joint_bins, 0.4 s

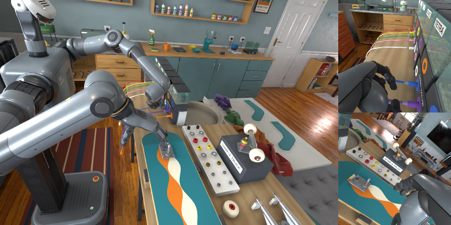R joints -22 85 49 107 -91 82 -173, 444 -421 1174, 0 0 -100, 100 0 0, 96, tips 17 -13 122, 29 106 123, 6 107 125, -18 107 121. L joints 115 15 -117 62 -75 92 12, 592 11 1014, 57 14 -81, 48 -86 19, 8, tips 18 -29 108, 25 -64 108, 6 -44 75, -13 -40 68. Torso joints 665. Base. Camera 393 -825 1570, 24 79 -56, 97 -21 12

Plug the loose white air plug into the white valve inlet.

128 129 128 128 128 128 128 255 128 128 128 128 128 128 128 128 128 128 128 128 158 170 137 200 138 131 153 21 128 128 128 128 128 128 128 128 128 128 128 128 127 128 128 128
